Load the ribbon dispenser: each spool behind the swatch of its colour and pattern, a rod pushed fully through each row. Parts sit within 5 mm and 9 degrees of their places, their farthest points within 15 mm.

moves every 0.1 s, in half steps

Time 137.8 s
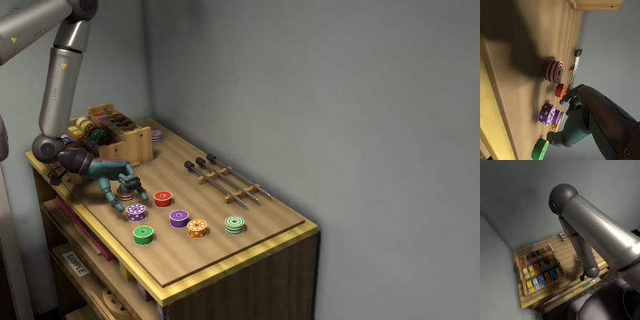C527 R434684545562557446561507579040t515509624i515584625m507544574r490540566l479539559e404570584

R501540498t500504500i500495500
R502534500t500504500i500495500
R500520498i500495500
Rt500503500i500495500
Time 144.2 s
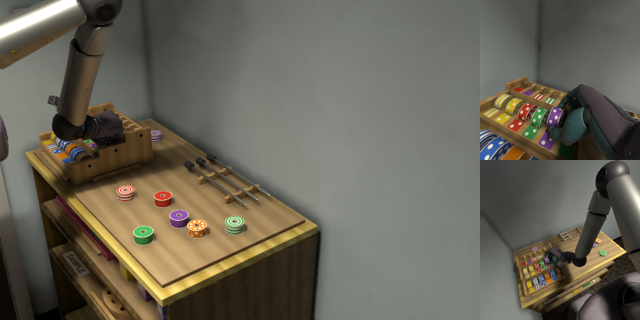C527 R404670616485579560570466562026t517517624i515574626m507544566r490542559l478541553e426561547

R499500496t501500500i500499500
R500498498t501498500i500502500
Rt500496500i500504500
R500496498t499490500i500512500m500500502r500500502l500500501
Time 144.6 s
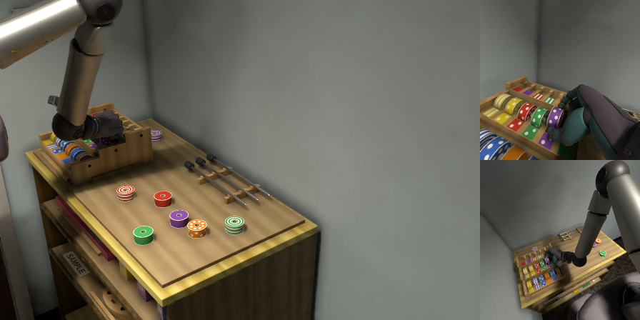C527 R404670615485579560570466562030t517515624i515576626m507544566r490542559l478541553e426561547

R500494498i500512500m500500505r500499504l500499504
R498486499t499495500i500507500m500500506r500499504
R498472499498500500500t499499500m500500505r500498503l501499503
R500460498493502498500r500499503l501499503
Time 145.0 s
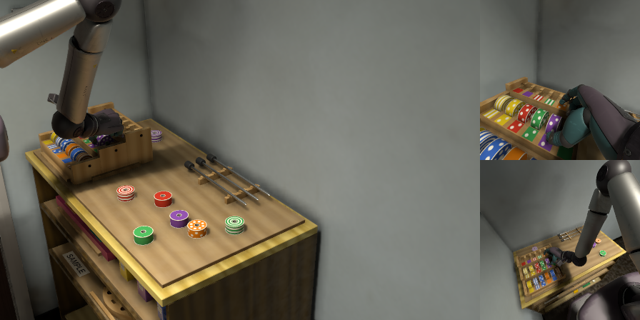C527 R404668615485579559570466562043t516507624i515586626m507544572r490541563l478540557e425559547

R501450494488502493500m500500502r500500502l500500502
R504454483481504488500r500500502l500500501
R510468465476504485500
R521484441469504483500
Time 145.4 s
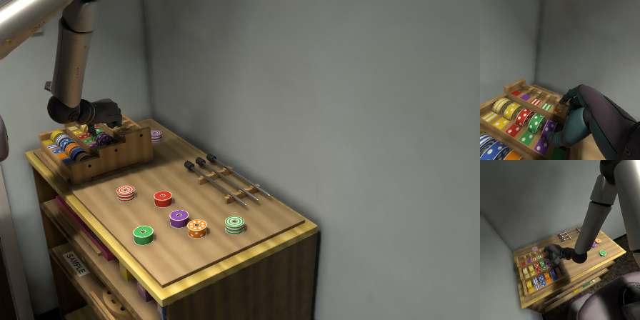C527 R405662613490585552570468564043t515507625i515586626m507544574r490540566l478539559e419547547

R531500418464506480500
R538508402459506477500
R541514391457506476500
R542518385454506474500
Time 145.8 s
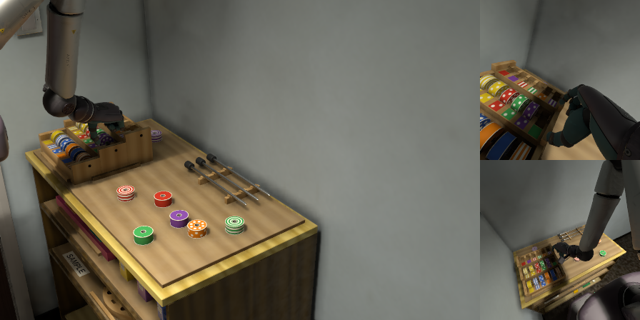C527 R410662601500593537569473567043t515507625i515586626m507544574r490540566l478539559e412538547

R545522382454506474500
R545524380454506474500
R547526379454506474500
R547526379454508474500
